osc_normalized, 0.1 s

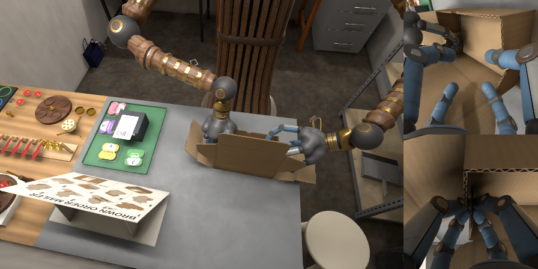R 672 -83 46, 38 -2 -92, 68 68 27, 6, tips 0 -12 180, 14 2 179, 1 14 179, -13 -1 178. L 660 126 111, 2 -82 -57, -65 43 -63, 71, tips 0 44 179, 46 0 179, 0 -46 179, -43 0 178. Base. Camera 1058 -45 862, -49 -12 -86, -18 98 -4

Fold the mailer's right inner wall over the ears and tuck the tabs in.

[0.000, 0.000, 0.000, 0.000, 0.000, 0.000, 0.89, 0.000, -0.023, -0.001, 0.019, 0.000, -0.001, 0.000, 0.019, 0.000, -0.021, 0.000, 0.002, 0.000, 0.000, 0.000, 0.000, 0.000, 0.000, 0.15, 0.000, 0.000, 0.000, 0.000, 0.000, 0.000, 0.000, 0.000, 0.000, 0.000, 0.000, 0.000, 0.000, 0.000, 0.000]
